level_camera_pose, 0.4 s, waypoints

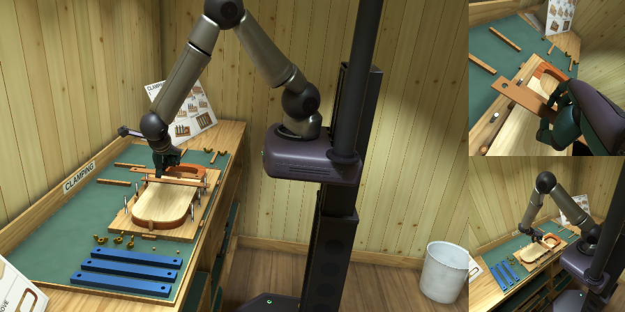R -205 534 1033, -3 100 1, 15 -1 99, 12, tips 17 28 107, 17 64 108, 6 45 63, -10 42 56, -22 41 51. Base. Camera 647, 2 41 91, 100 -5 0
R449634508497600501515499599012t500500500i500500500m500500500r500500500l500500500 B500500500

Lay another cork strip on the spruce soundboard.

R451635498496600501515500599000t500505497i501492497l501499501
